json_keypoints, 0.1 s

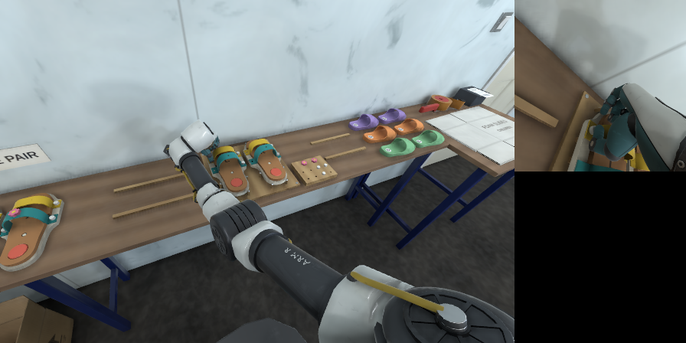R 734 -221 35, 3 -27 -96, 98 -18 8, 10, tips 17 29 105, 18 65 108, 6 44 74, -10 40 66, -21 39 60. Base. Head -30 40. Camera 111 -43 583, 60 -38 -70, -49 -87 5
{"arm": {"points": [729.9, -188.0, 150.1, 719.1, -217.9, 33.4, 748.6, -223.2, 35.9], "thumb": [16.9, 29.2, 104.5], "index": [17.7, 64.8, 107.6], "middle": [6.3, 43.7, 74.3], "ring": [-9.6, 40.1, 65.9], "little": [-21.5, 38.8, 59.7]}, "base": [0.0, 0.0, 0.000], "head": [-0.518, 0.698]}

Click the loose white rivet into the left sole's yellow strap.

{"arm": {"points": [730.5, -189.6, 140.2, 719.6, -219.6, 23.6, 748.6, -224.9, 26.0], "thumb": [17.3, 30.1, 105.4], "index": [17.5, 63.9, 107.4], "middle": [6.3, 43.9, 74.5], "ring": [-9.6, 40.0, 65.6], "little": [-21.1, 38.9, 59.2]}, "head": [-0.515, 0.699]}
